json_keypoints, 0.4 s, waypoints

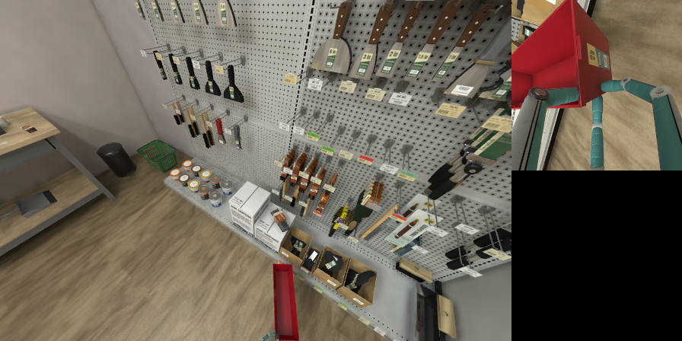R 436 -107 324, 59 -45 -67, -47 48 -74, 3, tips 0 0 198, 10 7 198, -9 6 198. Base. Head 5 45. Camera 415 -3 1574, 70 7 -71, 9 -100 -1
{"arm": {"points": [364.6, -53.0, 404.0, 441.1, -112.3, 332.3, 430.5, -101.3, 315.4], "thumb": [0.0, -0.4, 197.7], "index": [10.3, 6.8, 198.4], "middle": [-8.6, 6.2, 198.0]}, "base": [0.0, 0.0, 0.000], "head": [0.087, 0.787]}

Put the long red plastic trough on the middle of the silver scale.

{"arm": {"points": [363.5, -53.1, 404.3, 444.5, -116.3, 339.3, 426.8, -97.8, 310.7], "thumb": [0.0, 11.6, 192.7], "index": [-16.3, -3.8, 186.5], "middle": [16.1, -8.1, 185.2]}, "base": [42.1, 118.7, 0.252]}
